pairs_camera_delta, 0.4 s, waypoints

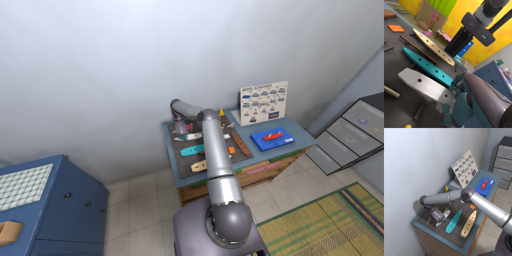R -54 70 943, 0 69 73, 28 70 -66, 21, tips 16 22 107, 17 71 108, 6 45 63, -10 43 56, -22 41 51. Base. Head -16 47. Camera 812, 0 -67 -74

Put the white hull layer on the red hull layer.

position x=+0 y=+0 z=+0 rotation rx=+0.1 ry=+0.3 rz=-0.3 grip=-14 thumb thumb_x=+1 thumb_y=+15 thumb_z=-5 index index_x=+2 index_y=-15 index_z=-7 middle middle_x=+0 middle_y=+0 middle_z=+0 ring ring_x=+0 ring_y=+0 ring_z=+0 little little_x=+1 little_y=-1 little_z=+1 | base forward=-1 left=-58 turn_left=+0.0
